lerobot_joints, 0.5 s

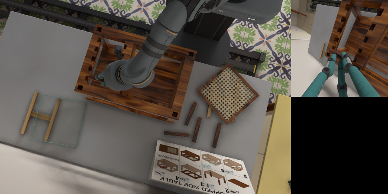R joints 42 -21 34 89 -54 59 -77, 560 -402 315, 2 -51 -86, -89 39 -25, 21. Torso joints 790. Base. Camera 735 -178 1350, -15 -4 -99, -27 96 0
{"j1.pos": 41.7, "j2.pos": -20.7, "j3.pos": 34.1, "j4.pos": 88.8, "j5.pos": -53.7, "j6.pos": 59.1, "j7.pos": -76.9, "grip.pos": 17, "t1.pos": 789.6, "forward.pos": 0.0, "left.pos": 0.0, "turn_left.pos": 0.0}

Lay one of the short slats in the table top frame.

{"j1.pos": 42.4, "j2.pos": -18.6, "j3.pos": 39.6, "j4.pos": 85.3, "j5.pos": -54.7, "j6.pos": 57.0, "j7.pos": -74.3, "grip.pos": 0, "t1.pos": 789.6, "forward.pos": 0.0, "left.pos": 0.1, "turn_left.pos": 0.0}
